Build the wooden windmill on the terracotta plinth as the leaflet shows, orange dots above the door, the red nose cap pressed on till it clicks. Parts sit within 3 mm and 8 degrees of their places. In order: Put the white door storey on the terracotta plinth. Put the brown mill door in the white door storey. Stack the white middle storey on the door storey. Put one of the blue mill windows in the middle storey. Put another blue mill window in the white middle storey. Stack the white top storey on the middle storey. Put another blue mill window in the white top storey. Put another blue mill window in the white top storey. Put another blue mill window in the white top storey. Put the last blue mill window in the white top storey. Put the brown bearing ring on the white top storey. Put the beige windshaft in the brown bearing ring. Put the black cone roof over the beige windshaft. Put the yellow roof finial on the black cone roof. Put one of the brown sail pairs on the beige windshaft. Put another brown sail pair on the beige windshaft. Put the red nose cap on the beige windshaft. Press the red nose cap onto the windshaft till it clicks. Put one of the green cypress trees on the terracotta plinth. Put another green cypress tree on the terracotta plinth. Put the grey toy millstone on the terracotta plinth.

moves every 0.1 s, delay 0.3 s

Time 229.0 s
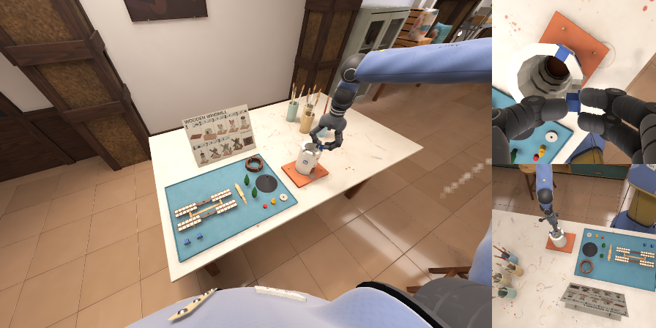C548 R596637408499600500584500445010t500482659i515515661m485515661e659517325 E497547

hold
hold
R498501498499499499500
R498503498
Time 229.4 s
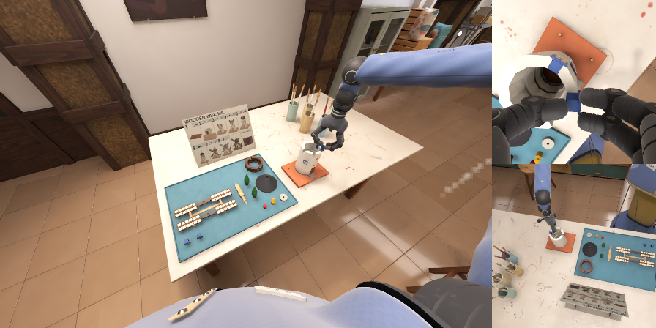C548 R598639410500600500584500446010t500482659i515515661m485515661e659519325 E497547

R498504499499500499500
R499504499
R499503499
R499502499
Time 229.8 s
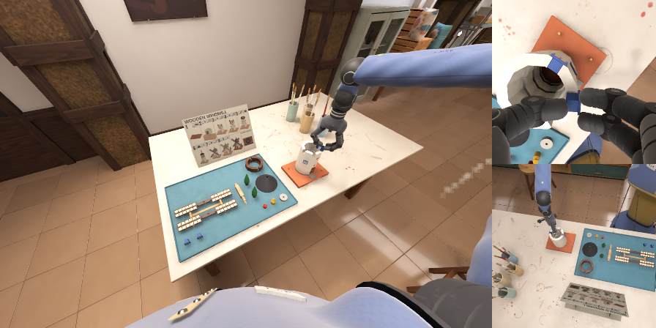C548 R598640409501600499584499446010t500482659i515515661m485515661e659519326 E497547

R498502499
R498502499
R498502499
R499502499
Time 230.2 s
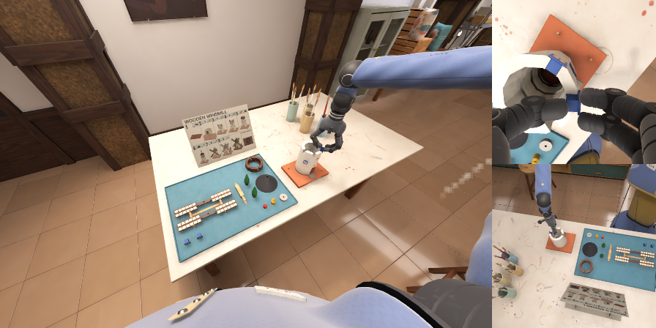C548 R598642410501600499584498446010t500482659i515515661m485515661e658520327 E497547

R499502499
R499502499
R499503499
R499503499
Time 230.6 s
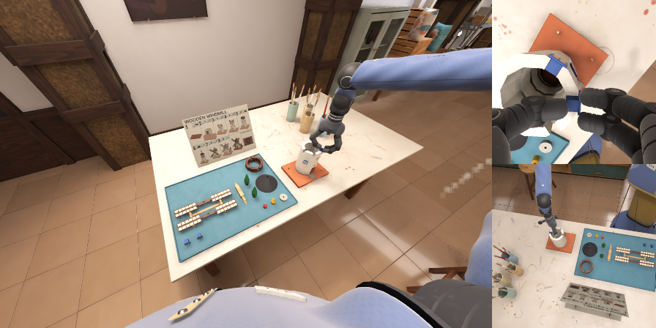C548 R598644409501600499584498446010t500482659i515515661m485515661e658521327 E497547

R499503499
R499503499
hold
hold
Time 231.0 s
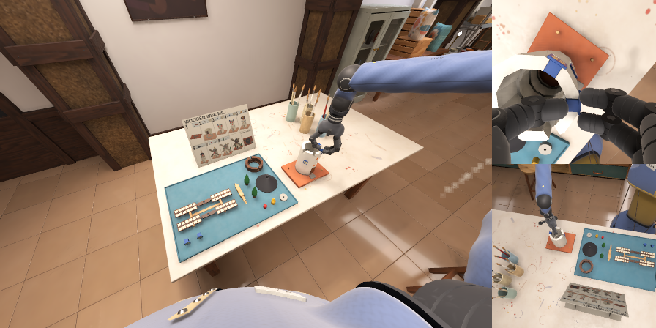C548 R598646410501600499584498446010t500482659i515515661m485515661e658522328 E497547

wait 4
Ri500493496
hold
Rt500503498i500496498m500497499
Rt500501500i500499500m500499500
Rt500499500i500501500m500501500
Rt500497500i500503500m500503500
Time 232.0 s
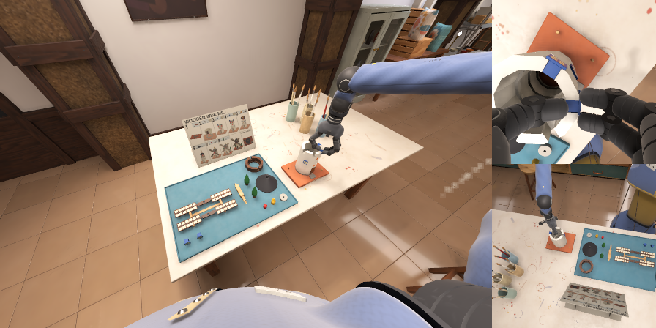C548 R598647410501600499584498446011t500482659i515515661m485515661e658523328 E497547

Rt500495500i500505500m500505500
Rt500496500i500505500m500505500
Rt500498500
Ri500502499
Rt500501499i500500499
hold
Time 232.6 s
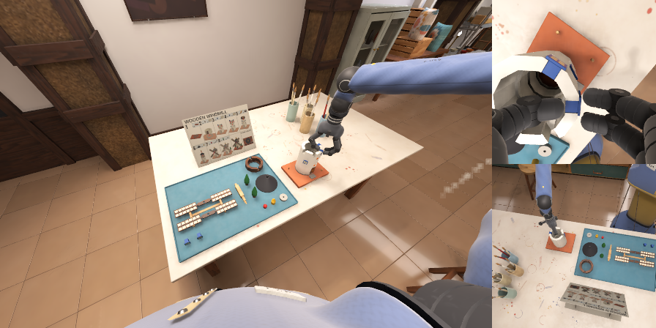C548 R598647410501600499584498446019t500478659i515519661m485520661e658523328 E497547

Rt500501500
Rm500499499
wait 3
R498497498
hold
R499497499
hold
hold
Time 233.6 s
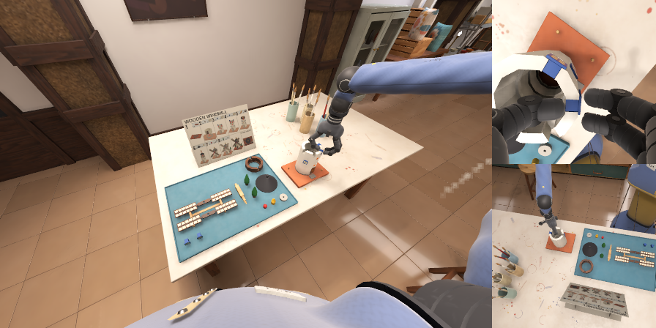C548 R598647409501600499584498446019t500479659i515520660m485520660e658523328 E497547

R498488498
R494477496500501500500t500499500i500501500m500501500
R483476490
R472481482500502500500
R463487477500503500500
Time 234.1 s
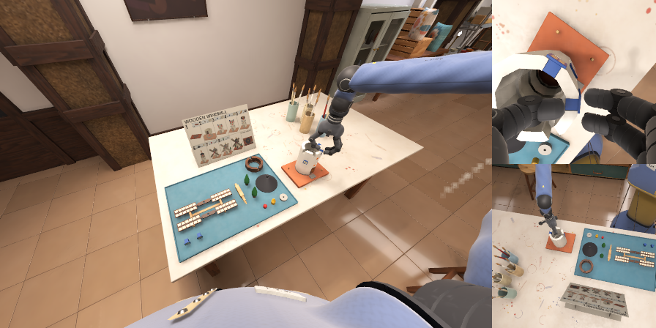C548 R598645409501600499584498446019t500479659i515520660m485520660e658522327 E497547

R457492474500503500500e492495507
R455496472499503500500e489495510
R454497472499504500500e487498513
R454500472500504501500e486501514
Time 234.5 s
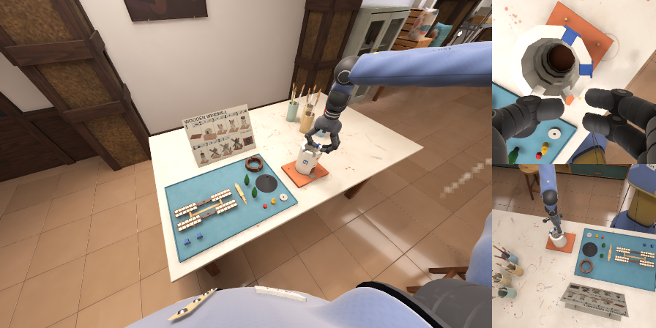C547 R587637403501600499582499443021t500478659i515521660m485521660e657519327 E497547

R454503471500504501500e485502515
R454505471500504501500e483503517
R455505472500505501500e481505518
R455507472499505500500e478506521
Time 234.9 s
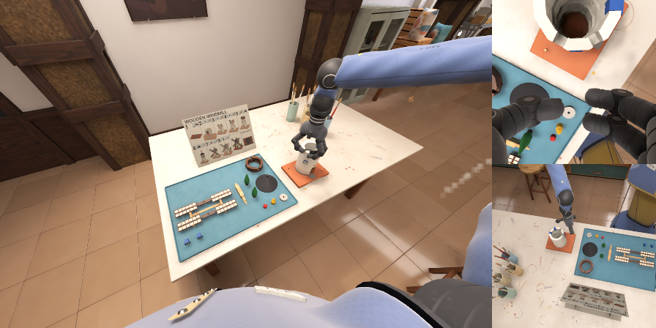C548 R568636391501600500579499439021t500478659i515521660m485521660e652516333 E497547

R455510471499505500500e476506522
R456511472500505501500e474506521
R456511472500505501500e474507521
R456512472500505501500e468510523
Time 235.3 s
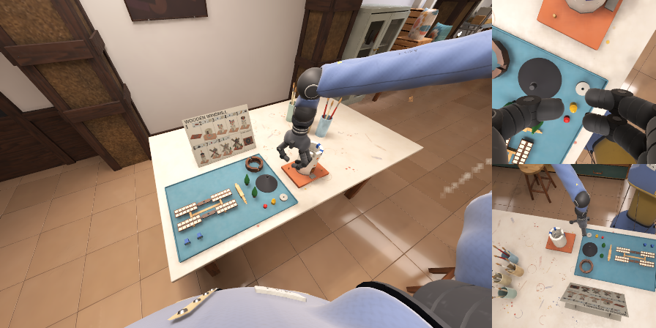C547 R548640379501600499574499433021t500478659i515521660m485521660e642517342 E497547

R456513473500505501500e466511523
R456514473500505501500
R456514473500505501500
R456515472500505500500
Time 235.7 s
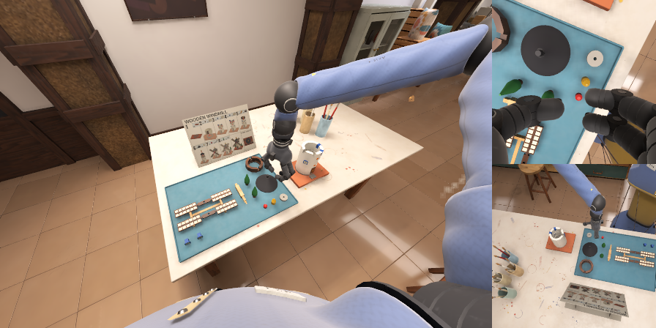C548 R530645367501600500569499428021t500478659i515521660m485521660e628519352 E497547

R457515473500505500500e456514521
R457515473500504501500e455514518
R457515473500504501500e456516517
R457515472500505501500e452518515
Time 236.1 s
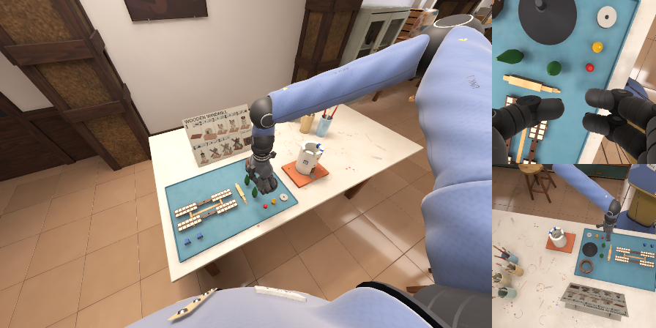C548 R511652355501600500563499422021t500478659i515521660m485521660e609524363 E497547

R456515472500505501500
R457515472500504500500
R457515473501504500500
R457516473501504501500
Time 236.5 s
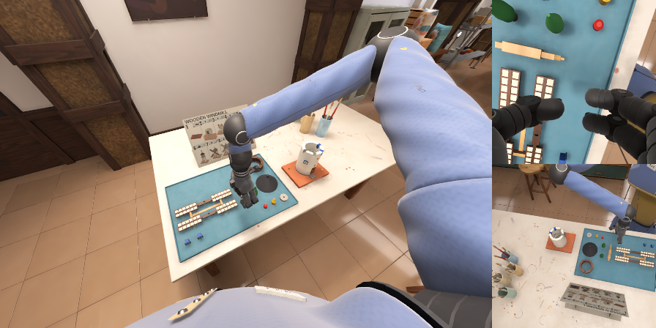C548 R493659344501600500557499418021t500478659i515521660m485521660e587530371 E497547

R457516473500504501500e451519504
R457516473500504501500
R457517473500504500500
R459520473500504500500
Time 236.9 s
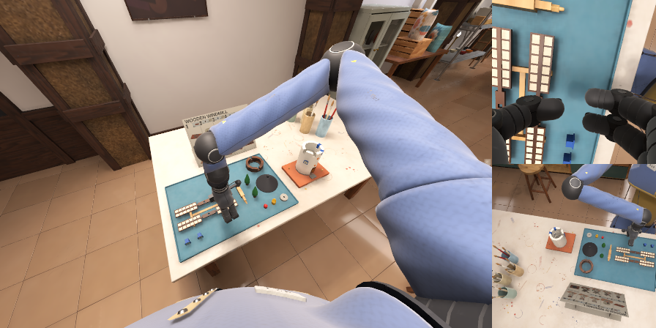C548 R474666332501600500552500414021t500478659i515521660m485521660e563538376 E497547

R461520476500503501500
R470519481501502501500
R481517486
R491509493
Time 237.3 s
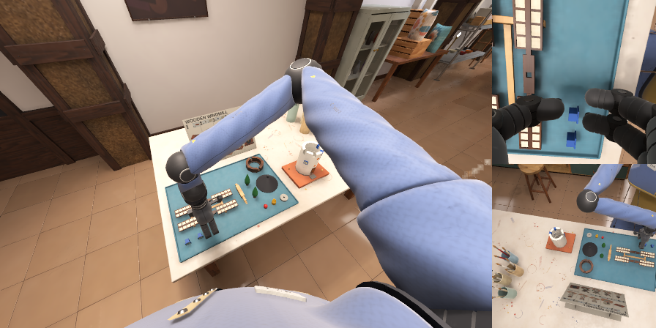C548 R456675320501600499546499411021t500478659i515521660m485521660e539548375 E497547

hold
R500499500
hold
hold
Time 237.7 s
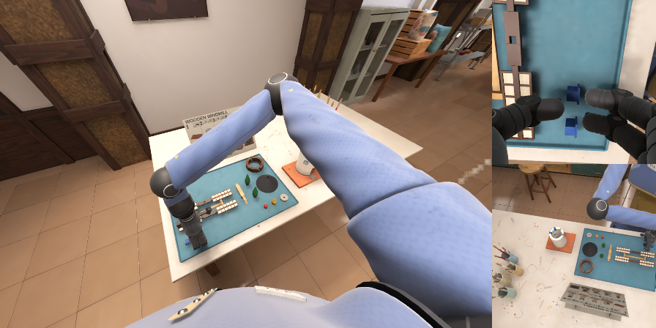C547 R447682315500600500545500411021t500478659i515521660m485521660e528556373 E497547

hold
hold
R500500499
hold
hold
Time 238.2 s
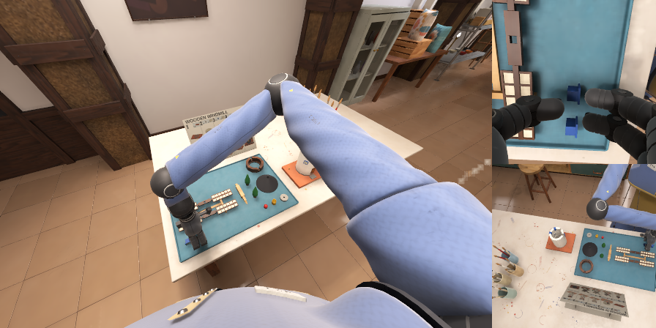C548 R447682315500600500545500411021t500478659i515521660m485521660e528556373 E497547

R499499499500501500500
hold
R500503499500500500500
R500510499499499500500e502506500
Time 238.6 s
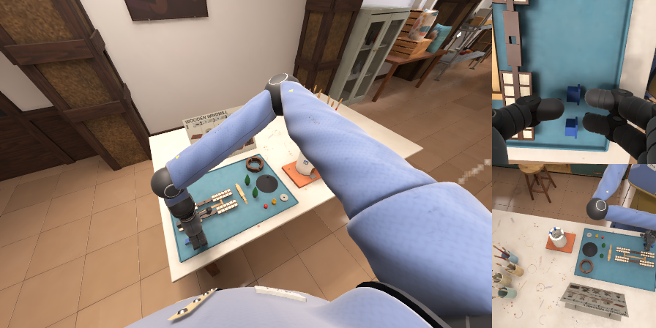C548 R447682315500600500545500411021t500478659i515521660m485521660e528556373 E497547

R500514499
R500512499
R501508499
R500503499
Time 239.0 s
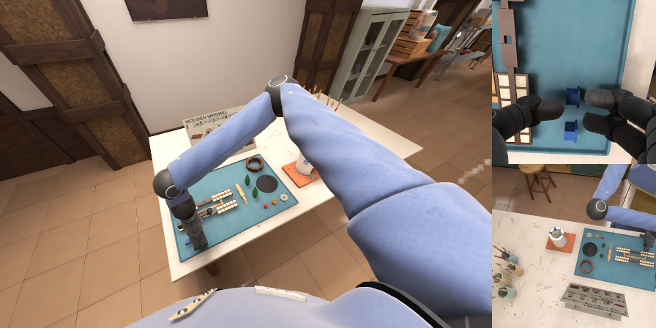C547 R447685315500600499545499411021t500478659i515521660m485521660e528557373 E497547

hold
Rt500505500i500496500m500496500
Ri500495500m500495500
Rt500505500i500495500
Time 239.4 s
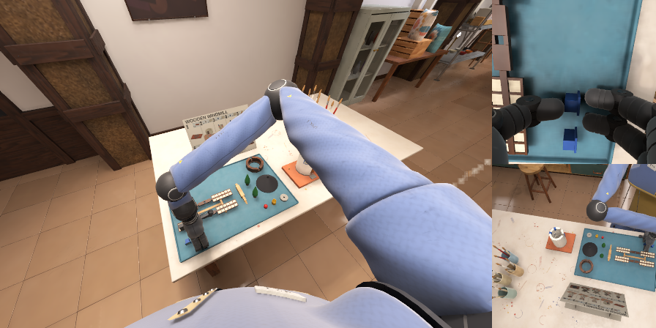C548 R448689315500600499545499411021t500478659i515521660m485521660e528560373 E497547

Rt500504500i500495500m500495500
Rt500503500i500495500m500495500
Rt500499500i500499500m500499500
Rt500501498i500498499m500499499
